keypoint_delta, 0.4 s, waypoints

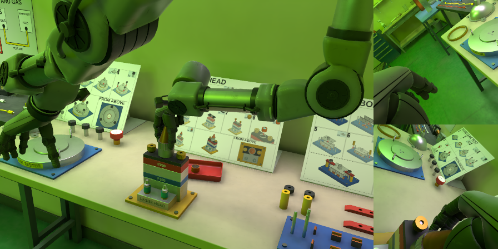R -43 399 860, 0 100 -1, -47 1 88, 38, tips 13 20 124, 23 73 126, 5 73 125, -12 43 56, -28 40 50. L -329 375 696, 0 100 0, 90 0 -43, 96, tips 15 12 123, 26 -105 124, 5 -106 125, -16 -106 122, -40 -102 103. Base. Camera 578, 1 38 93, 100 -4 0

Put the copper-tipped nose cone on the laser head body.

R499501500454501513546500489t503521495i499489498m500490497r500500500l500500500 L500500500 B500500500
